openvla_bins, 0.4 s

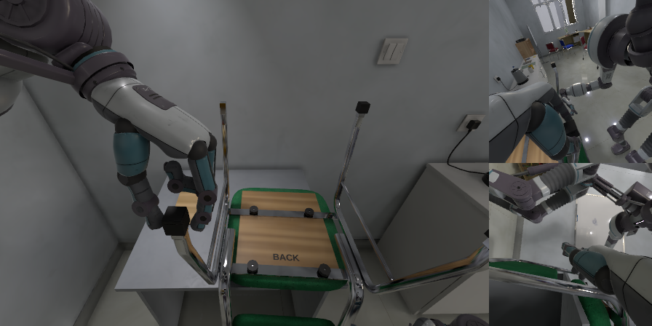R 320 448 581, -69 -6 72, -72 8 -69, 0, tips 83 118 98, 33 101 130, 7 105 137. L -86 68 262, -1 94 34, -100 -3 5, 19, tips 22 -30 153, 23 -85 155, 9 -55 85. Base. Head 0 35. Camera 1399, 0 -81 -58

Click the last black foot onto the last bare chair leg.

128 128 128 128 128 128 0 128 128 128 128 128 128 128 128 128 124 101 128 138 120 126 45 128 129 128 128 126 128 128 129 133 128 128 128 128 128
